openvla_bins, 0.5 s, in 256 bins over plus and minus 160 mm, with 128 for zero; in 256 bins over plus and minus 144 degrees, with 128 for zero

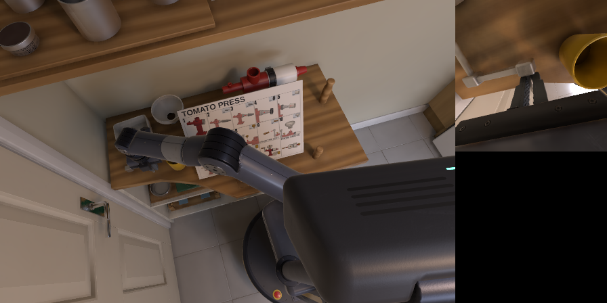R -283 60 1008, 7 41 91, 98 -22 2, 9. Base. Camera 974, -7 -40 -91

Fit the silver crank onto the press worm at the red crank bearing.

134 112 103 128 131 131 0 128 128 128
